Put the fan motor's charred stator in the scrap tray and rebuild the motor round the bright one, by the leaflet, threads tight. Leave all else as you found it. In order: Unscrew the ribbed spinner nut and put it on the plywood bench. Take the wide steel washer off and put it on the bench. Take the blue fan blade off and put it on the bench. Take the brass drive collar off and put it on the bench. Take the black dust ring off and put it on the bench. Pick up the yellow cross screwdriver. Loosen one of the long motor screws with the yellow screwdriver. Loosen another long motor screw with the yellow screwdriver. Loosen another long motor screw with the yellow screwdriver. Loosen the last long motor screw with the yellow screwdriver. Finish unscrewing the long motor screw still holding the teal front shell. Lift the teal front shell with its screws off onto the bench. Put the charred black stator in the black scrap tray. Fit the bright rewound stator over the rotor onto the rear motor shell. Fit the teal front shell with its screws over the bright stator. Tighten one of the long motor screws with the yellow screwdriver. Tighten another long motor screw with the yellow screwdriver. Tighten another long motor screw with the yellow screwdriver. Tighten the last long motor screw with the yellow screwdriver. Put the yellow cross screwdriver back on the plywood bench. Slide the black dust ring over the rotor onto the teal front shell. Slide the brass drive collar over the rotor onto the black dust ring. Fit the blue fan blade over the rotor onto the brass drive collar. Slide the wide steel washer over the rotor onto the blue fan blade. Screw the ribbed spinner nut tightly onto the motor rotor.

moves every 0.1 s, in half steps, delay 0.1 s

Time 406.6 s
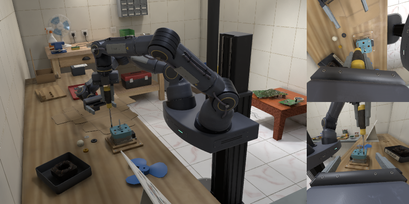C522 R433626542563507423422500437110e450577623 L443605517500600499600500492029e506539471

L502502499502602499500
L504502499502566499500
L504502499500528500500
hold
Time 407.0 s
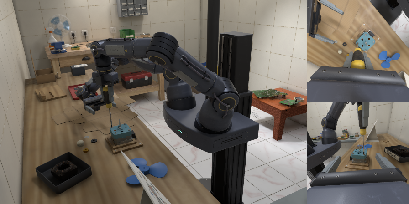C522 R433626542563507423422500437110e450577623 L443605517500600500585500448029e505541470

hold
L504502499502552499500
L502502499502594499500e485526483
L502502499500572500500
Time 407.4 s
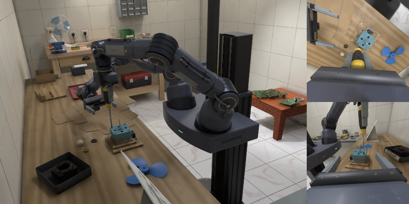C522 R433626542563507423422500437110e450577623 L443605517500600500564500423029e504543468

hold
L504502499
hold
hold
L504502499502494499500
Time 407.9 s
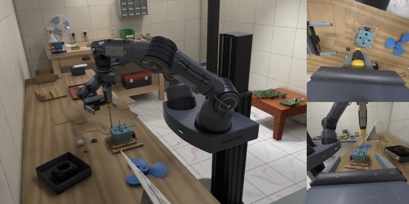C522 R433626542563507423422500437110e450577623 L443605517500600499556500417029e504544468

L504498499502484499500
L504488499500488500500
L504478501500494500500
L504482501500488500500
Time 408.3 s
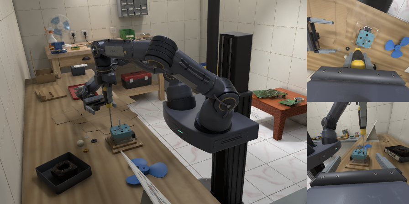C522 R433626542563507423422500437110e450577623 L443605517500600500562500421029e504543468

L506492500500472500500
L508496500500446500500
L511496503501424502500
L516498504500408500500
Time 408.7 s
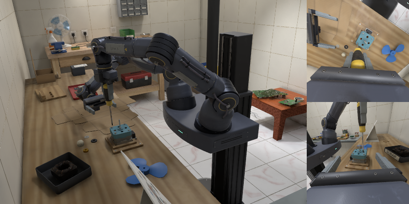C522 R433626542563507423422500437110e450577623 L444603518500600500578500437029e506541469

L518496506500396500500e513482511
L516496506500390500500
L516496506500388500500
L518498506500390500500
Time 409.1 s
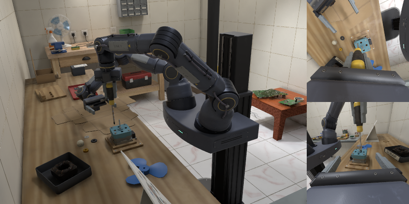C522 R433626542563507423422500437110e450577623 L447602519500600500598500517029e510535473

L517496504500390500500
L516496506500392500500
L516496506500390500500
L516496506500390500500
